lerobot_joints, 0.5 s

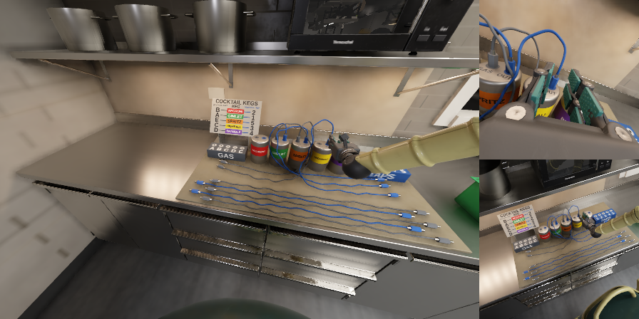R joints 143 36 10 120 -6 57 142, 847 -353 227, 99 -7 -10, -6 -99 9, 29. Torso joints 660. Base. Camera 137 10 603, 80 10 -60, 13 -99 0
{"j1.pos": 143.4, "j2.pos": 36.4, "j3.pos": 10.3, "j4.pos": 120.5, "j5.pos": -6.2, "j6.pos": 57.3, "j7.pos": 141.8, "grip.pos": 26, "t1.pos": 659.6, "forward.pos": 0.0, "left.pos": 0.0, "turn_left.pos": 0.0}

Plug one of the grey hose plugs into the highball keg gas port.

{"j1.pos": 157.6, "j2.pos": 26.4, "j3.pos": -0.4, "j4.pos": 127.7, "j5.pos": 5.6, "j6.pos": 41.3, "j7.pos": 130.3, "grip.pos": 26, "t1.pos": 659.9, "forward.pos": 0.0, "left.pos": 0.0, "turn_left.pos": 0.0}
